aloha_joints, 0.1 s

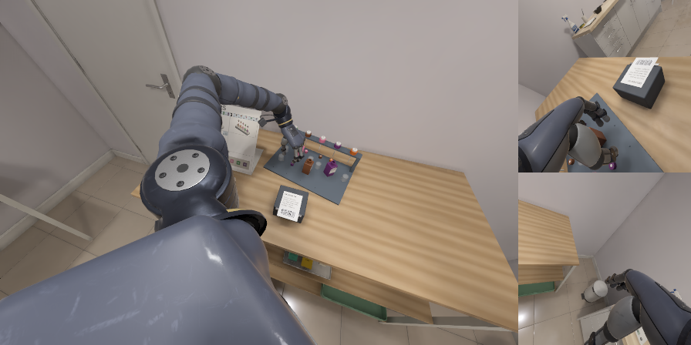R joints -51 82 99 121 95 -99 23, 352 -437 486, 0 0 -100, 100 0 0, 96, tips 15 -12 123, 21 106 124, 4 106 125, -13 107 122, -28 104 102. L joints 92 76 -121 72 -38 63 79, 450 487 136, -1 0 -100, -26 96 0, 43, tips 15 -18 124, 24 -76 125, 6 -76 125, -10 -41 66, -21 -40 59. Torso joints 820. Base. Head 63 51. Camera 85 68 686, 29 56 -77, 89 -46 0
[1.606, 1.330, -2.121, 1.265, -0.660, 1.103, 1.379, 0.45, 0.015, -0.018, 0.124, 0.024, -0.076, 0.125, 0.006, -0.076, 0.125, -0.010, -0.041, 0.066, -0.021, -0.040, 0.059, -0.894, 1.431, 1.726, 2.109, 1.664, -1.732, 0.406, 1.00, 0.015, -0.012, 0.123, 0.021, 0.106, 0.124, 0.004, 0.106, 0.125, -0.013, 0.107, 0.122, -0.028, 0.104, 0.102, 0.820, 0.000, 0.000, 0.000, 1.094, 0.886]

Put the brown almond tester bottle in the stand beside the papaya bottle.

[1.574, 1.217, -2.095, 1.186, -0.614, 0.995, 1.514, 0.45, 0.015, -0.018, 0.124, 0.024, -0.075, 0.125, 0.006, -0.076, 0.125, -0.010, -0.041, 0.066, -0.021, -0.040, 0.060, -0.894, 1.431, 1.725, 2.109, 1.664, -1.731, 0.405, 1.00, 0.015, -0.012, 0.123, 0.021, 0.106, 0.124, 0.004, 0.106, 0.125, -0.013, 0.107, 0.122, -0.028, 0.104, 0.102, 0.820, 0.000, 0.000, 0.000, 1.092, 0.885]
